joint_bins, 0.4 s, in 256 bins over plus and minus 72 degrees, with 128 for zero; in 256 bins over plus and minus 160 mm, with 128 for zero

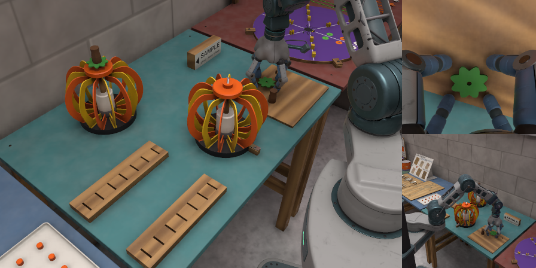R joints 83 -32 41 94 0 45 -98, 350 -496 26, 1 0 -100, 68 73 0, 73, tips 0 -46 158, 46 0 157, 0 46 158, -46 0 158. Torso joints 581. Base. Camera 249 542 748, 22 -70 -69, -95 -30 1

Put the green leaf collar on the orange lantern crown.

128 128 128 128 128 128 128 92 128 135 128 122 128 128 128 121 128 135 128 128 128 128 128 128
